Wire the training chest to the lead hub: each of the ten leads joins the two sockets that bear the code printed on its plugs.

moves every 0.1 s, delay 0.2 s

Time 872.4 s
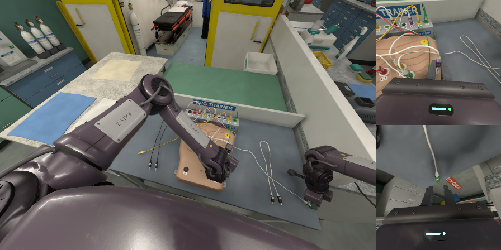C553 R643672261538582457575500566026e623559245 L550654323551557565579500438012e470558320

Le504499499
hold
L499499499
hold
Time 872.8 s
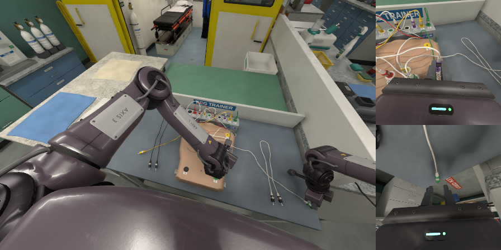C553 R643672261538582457575500566026e622558244 L550651323550557564579500438012e470556320

hold
R499507499 L501506499
R499515498e497515504 L502512498
R499516498 L501510499
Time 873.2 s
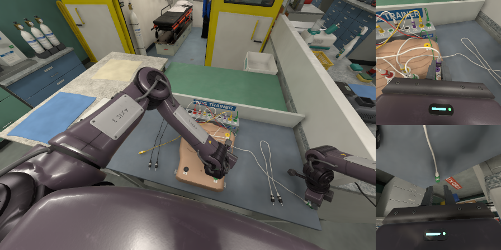C553 R643672261538582457575500566026e622559245 L551652323550557565579500438012e471557320

R499513498500501500500 L499504500
R499508500 L497501500
R498504500500500500474 L496499501
L497499501
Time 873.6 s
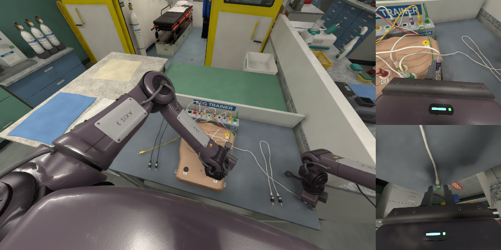C553 R642680261538582457575500566026e621564247 L551656323550557565579500438012e473558319

L498501500
L499503499
L499506499
R499499499 L499508500
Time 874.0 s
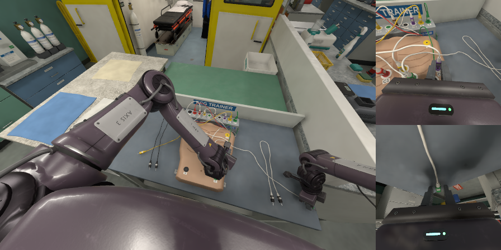C553 R643680261538582457575500566013e621565247 L551656323550557565579500438012e473558319

L499512500
L499516500
L499513501e499511499
L499513501e498510501
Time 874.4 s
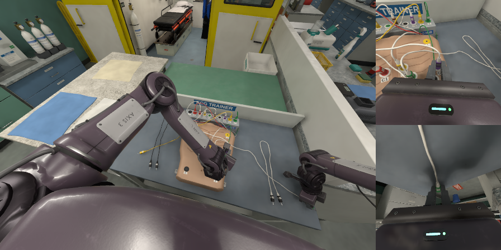C553 R643680261538582457575500566012e621565248 L551659324551556565579500438012e475560318

L499512501e499509499
L499513501
hold
hold
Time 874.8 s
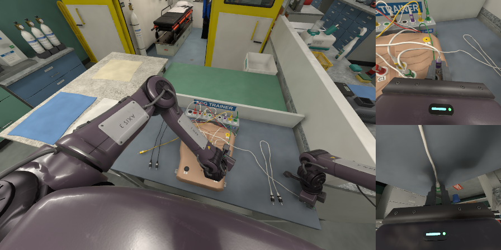C553 R643680262538582457575500566012e622565248 L551660324551555566579500439012e474562319

hold
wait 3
R501499501
hold
R500500501
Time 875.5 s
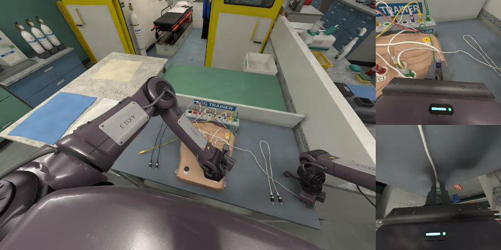C553 R644680262538582457575500566012e622565249 L551660324551555566579500439012e474562319

hold
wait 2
R497491504504501501500 L499506501497500502510
R493481509507503502500 L499501501
R489471512509505502500 L499500500
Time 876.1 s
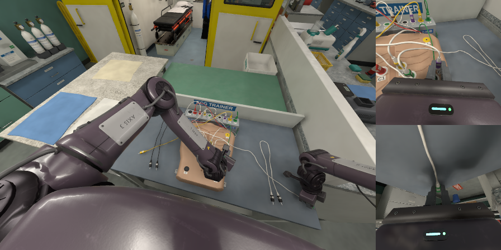C553 R643679262537583459576499566012e622564246 L551660324551556566579500439012e474562319

R485464514510505502500 L499500500499501501500
R480461517510505502500 L498500498
R475463520510505502500 L495498494499500501500
R470468522510505503500 L490493490497501504500
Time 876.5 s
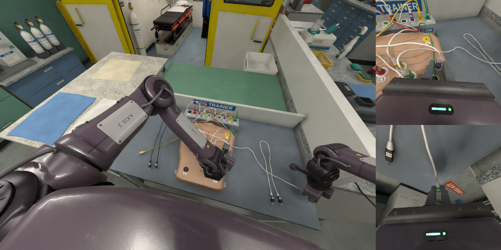C553 R636664268531590469580492559012e625556234 L550660323551557565579500438022e472561319

R467473524510506503500 L485486487494502507500
R463479525510506502500 L479477490492503510500
R461484526510505502500 L472471495491504512500
R460487526510505503500e498494512 L465470500491504512500e466480507
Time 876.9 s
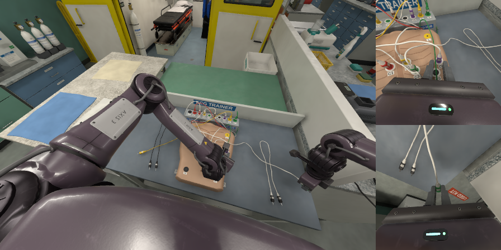C553 R622652280526595482585486550012e626553232 L544654319546567558577503436022e462561322

R460488526511505503500 L460474502491504512504
R460489526511505503500 L455483504491504513500
R459489527511505503500e495490518 L452493505491504513500
R459488527511505502500e493489523 L450502505491504513500
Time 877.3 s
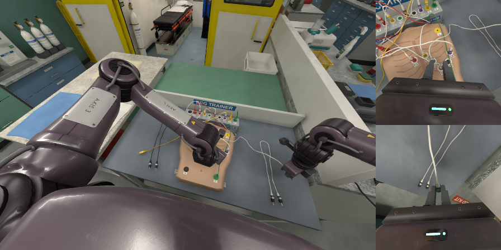C553 R605647291521598495589483541012e625551238 L528643320535582545571507430026e446551325

R460488527510505502500e493493522 L450506505491504513500
R460490526510505503500e491496524 L451508504491504512500
R460491526511505503500 L451509504490504512500
R460491528511505503500 L451509504490504513500
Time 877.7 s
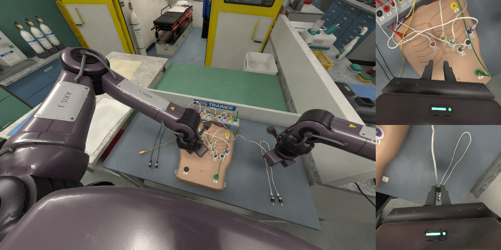C553 R588642304518598509593480531012e622547248 L507645322521593531565511425026e430546324

R460491528511505502500 L451509505491503512500
R460492528511505502500 L451509505491503512500
R460493528511505503500 L451509505491504513500
R461494529511505503500e479500530 L451509504491504513500e489496495
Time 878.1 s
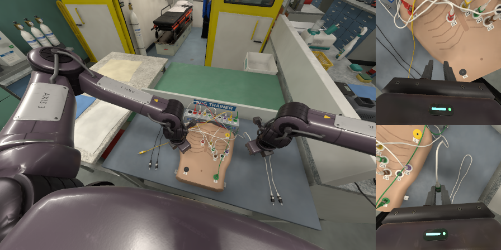C553 R571639316516596524596479520012e616547260 L485649324504599516558511420026e418545320

R461495529510505503500e476499530 L452509504491504512500e492496496
R461495529510505502500 L452511504491504512500
R460496529511505502500 L452514505491504512500
R460496529511504502500 L453517504491504513500
